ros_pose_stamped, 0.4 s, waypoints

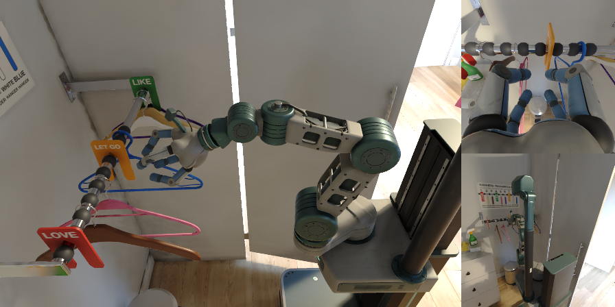R 623 63 1273, 90 -1 -44, -31 -72 -62, 44, tips 0 -32 158, 32 0 157, 0 32 157, -31 0 157. Base. Camera 370 631 1767, 7 -77 -64, -100 -3 -8
pose: {position: {x: 0.6227, y: 0.0634, z: 1.2730}, orientation: {x: -0.784, y: 0.323, z: -0.493, w: 0.195}}
gripper: {position: 0.0443}
thumb: {thumb_x: 0.0000, thumb_y: -0.0318, thumb_z: 0.1577}
index: {index_x: 0.0315, index_y: 0.0000, index_z: 0.1569}
middle: {middle_x: 0.0000, middle_y: 0.0315, middle_z: 0.1572}
ring: {ring_x: -0.0314, ring_y: 0.0000, ring_z: 0.1569}
base: {forward: 0.0000, left: 0.0000, turn_left: 0.000}

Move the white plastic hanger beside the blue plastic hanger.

pose: {position: {x: 0.6174, y: -0.0794, z: 1.2389}, orientation: {x: -0.833, y: 0.339, z: -0.406, w: 0.164}}
gripper: {position: 0.0442}
thumb: {thumb_x: 0.0000, thumb_y: -0.0317, thumb_z: 0.1577}
index: {index_x: 0.0314, index_y: 0.0000, index_z: 0.1569}
middle: {middle_x: 0.0000, middle_y: 0.0315, middle_z: 0.1573}
ring: {ring_x: -0.0314, ring_y: 0.0000, ring_z: 0.1570}
base: {forward: 0.0002, left: 0.0000, turn_left: 0.000}
